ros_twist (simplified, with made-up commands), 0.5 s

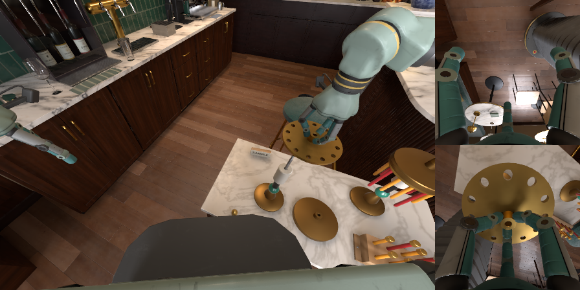R 408 -302 423, 0 0 -100, -51 -86 0, 19, tips 0 -17 146, 15 9 146, -15 8 147. L 334 399 460, 0 0 -100, 0 -100 0, 142, tips 0 82 147, 71 -41 147, -71 -41 147. Base. Camera 102 -4 760, 64 -4 -76, -6 -100 0

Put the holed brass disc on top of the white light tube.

right_twist: {linear: {x: -0.009, y: 0.031, z: -0.069}, angular: {x: 0.00, y: 0.00, z: 0.00}}
right_gripper: {position: 0.004}
right_thumb: {thumb_x: 0.000, thumb_y: 0.000, thumb_z: 0.000}
right_index: {index_x: 0.000, index_y: 0.000, index_z: 0.000}
right_middle: {middle_x: 0.000, middle_y: 0.000, middle_z: 0.000}
left_twist: {linear: {x: 0.000, y: 0.001, z: 0.000}, angular: {x: 0.00, y: 0.00, z: 0.00}}
left_gripper: {position: 0.142}
left_thumb: {thumb_x: 0.000, thumb_y: 0.000, thumb_z: 0.000}
left_index: {index_x: 0.000, index_y: 0.000, index_z: 0.000}
left_middle: {middle_x: 0.000, middle_y: 0.000, middle_z: 0.000}
cmd_vel: {linear: {x: 0.000, y: 0.000}, angular: {z: 0.000}}
